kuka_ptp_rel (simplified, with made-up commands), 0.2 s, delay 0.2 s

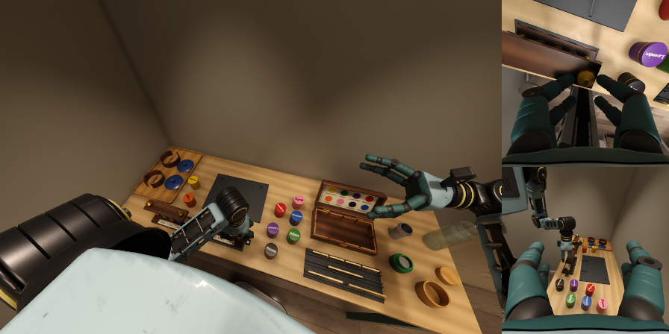R joints 33 38 -23 89 128 -89 8, 446 -114 410, -26 96 -12, 95 28 15, 112, tips 19 -66 131, 19 66 131, -19 66 131, -19 -66 131. L joints -19 17 -20 132 9 -108 146, 276 170 131, 0 -1 -100, 48 -88 0, 29, tips 19 23 132, 19 -23 131, -19 -22 131, -19 22 131. Torso joints 913. Base. Camera 120 35 748, 56 30 -78, 47 -88 0

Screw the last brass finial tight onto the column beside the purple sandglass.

L: PTP_REL {A1 0.06, A2 -0.08, A3 0.06, A4 -0.08, A5 0.04, A6 -0.04, A7 0.06}
L: GRIP(29.9)
